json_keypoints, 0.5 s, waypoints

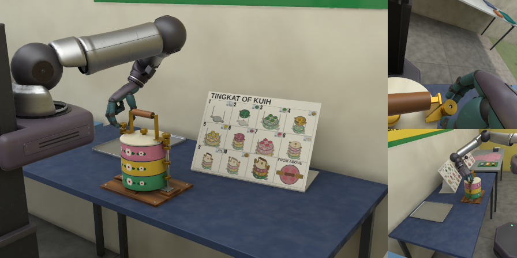R 470 153 210, -9 -14 -99, -84 54 0, 30, tips 15 24 124, 24 69 125, 7 69 126, -10 42 56, -22 42 51. Base. Camera -583 -958 659, 75 58 -30, 61 -79 -1
{"arm": {"points": [480.5, 169.7, 328.6, 491.4, 139.9, 210.2, 449.2, 166.6, 210.2], "thumb": [15.3, 24.2, 124.5], "index": [24.3, 69.1, 125.4], "middle": [6.6, 69.1, 125.8], "ring": [-10.1, 42.4, 56.0], "little": [-21.8, 41.9, 50.6]}, "base": [0.0, 0.0, 0.000]}

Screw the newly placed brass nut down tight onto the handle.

{"arm": {"points": [454.6, 170.4, 329.4, 486.8, 171.1, 211.2, 449.1, 139.2, 211.0], "thumb": [15.4, 25.1, 124.5], "index": [24.3, 69.4, 125.3], "middle": [6.6, 69.3, 125.8], "ring": [-10.0, 40.4, 64.1], "little": [-21.7, 40.4, 57.3]}}
